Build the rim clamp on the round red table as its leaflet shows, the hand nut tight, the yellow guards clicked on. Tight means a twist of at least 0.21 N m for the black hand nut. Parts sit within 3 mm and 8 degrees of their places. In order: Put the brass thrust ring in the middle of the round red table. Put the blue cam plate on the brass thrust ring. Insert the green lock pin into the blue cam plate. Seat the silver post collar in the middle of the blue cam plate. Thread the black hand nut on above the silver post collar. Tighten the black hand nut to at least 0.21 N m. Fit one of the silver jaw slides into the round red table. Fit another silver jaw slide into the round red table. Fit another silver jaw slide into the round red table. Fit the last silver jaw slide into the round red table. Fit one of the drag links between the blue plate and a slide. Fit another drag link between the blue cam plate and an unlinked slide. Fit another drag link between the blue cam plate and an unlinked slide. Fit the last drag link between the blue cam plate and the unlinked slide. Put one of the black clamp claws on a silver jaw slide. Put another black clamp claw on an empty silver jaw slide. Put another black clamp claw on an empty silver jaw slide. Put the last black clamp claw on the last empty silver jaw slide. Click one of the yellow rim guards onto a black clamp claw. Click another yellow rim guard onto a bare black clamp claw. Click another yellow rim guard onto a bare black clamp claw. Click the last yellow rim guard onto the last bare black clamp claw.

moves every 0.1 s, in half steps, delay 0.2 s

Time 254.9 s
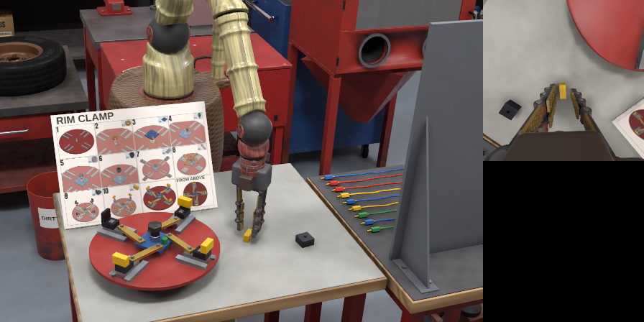C528 R516752630500600499407500538031e487601693

hold
hold
R497496502500498500476
hold
hold
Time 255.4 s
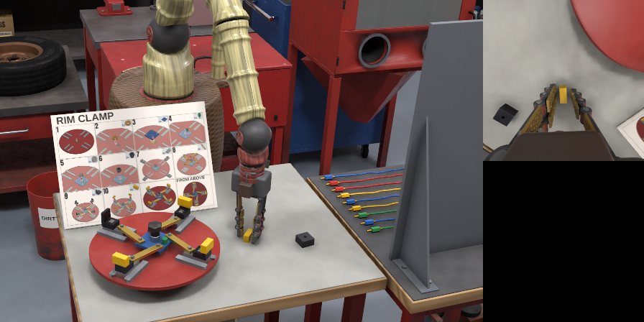C528 R516755630500600499407500538031e487604691

hold
hold
hold
hold
hold
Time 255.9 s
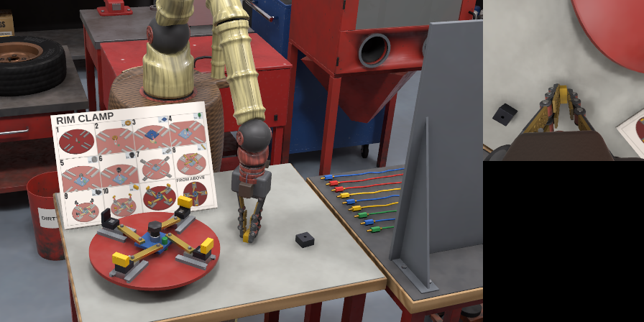C528 R516755630500600499407500537014e487604691

hold
hold
R493476497
R484452491500502500500
R463434474
